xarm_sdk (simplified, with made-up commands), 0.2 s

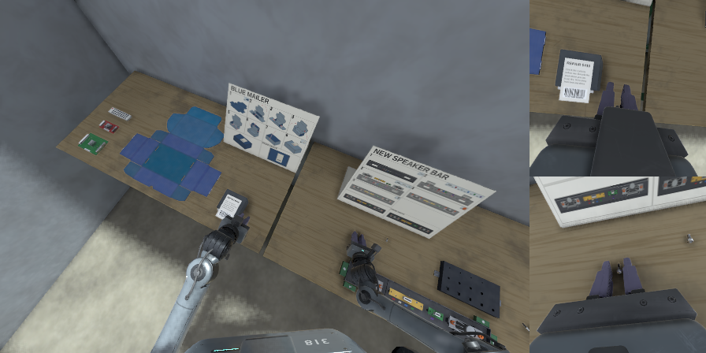R 261 -442 18, 70 -36 -62, -46 -89 0, 23. L 352 69 173, 49 -31 -82, -53 -84 0, 16. Base. Head -4 68. Camera 217 -4 946, 38 -3 -93, -7 -100 0
right.set_servo_cartesian([260.5, -441.7, 18.5, -179.7, -52.0, -27.6])
right.set_gripper_position(205)
left.set_servo_cartesian([351.8, 69.5, 173.5, -179.9, -35.1, -32.4])
left.set_gripper_position(146)
base.move(0.0, 0.0, 0.0)
head.move(-4.0, 67.9)

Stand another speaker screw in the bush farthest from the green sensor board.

right.set_servo_cartesian([260.5, -441.7, 17.5, -179.7, -51.9, -27.6])
right.set_gripper_position(0)
left.set_servo_cartesian([351.8, 69.6, 173.5, -179.9, -35.1, -32.4])
base.move(0.1, 0.0, 0.0)
